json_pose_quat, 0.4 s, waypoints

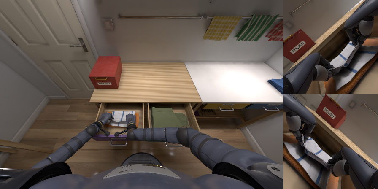R 450 107 65, 34 7 -94, 92 20 35, 0, tips 14 42 124, 22 51 126, 3 52 126, -13 47 122, -27 49 110. L 458 255 63, 32 -12 -94, -88 32 -34, 0, tips 15 -40 125, 22 -52 126, 3 -51 126, -12 -47 122, -27 -49 109. Base. Head 0 52. Camera 125 0 831, 62 0 -79, 0 -100 0
{"right": {"position": [0.450, 0.107, 0.065], "rotation": [0.111, 0.619, 0.765, 0.136], "gripper": 0.000, "thumb": [0.014, 0.042, 0.124], "index": [0.022, 0.051, 0.126], "middle": [0.003, 0.052, 0.126], "ring": [-0.013, 0.047, 0.122], "little": [-0.027, 0.049, 0.110]}, "left": {"position": [0.458, 0.255, 0.063], "rotation": [0.096, -0.565, 0.807, -0.143], "gripper": 0.000, "thumb": [0.015, -0.040, 0.125], "index": [0.022, -0.052, 0.126], "middle": [0.003, -0.051, 0.126], "ring": [-0.012, -0.047, 0.122], "little": [-0.027, -0.049, 0.109]}, "base": [0.000, 0.000, 0.000], "head": [0.001, 0.908]}

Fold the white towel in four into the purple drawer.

{"right": {"position": [0.446, 0.107, 0.063], "rotation": [0.110, 0.619, 0.766, 0.136], "thumb": [0.020, 0.077, 0.104], "index": [0.019, 0.029, 0.115], "middle": [0.005, 0.041, 0.120], "little": [-0.027, 0.050, 0.110]}, "left": {"position": [0.456, 0.255, 0.061], "thumb": [0.020, -0.079, 0.104], "index": [0.019, -0.028, 0.115], "middle": [0.005, -0.041, 0.120], "ring": [-0.012, -0.048, 0.122], "little": [-0.027, -0.050, 0.109]}, "base": [0.000, 0.000, 0.001]}
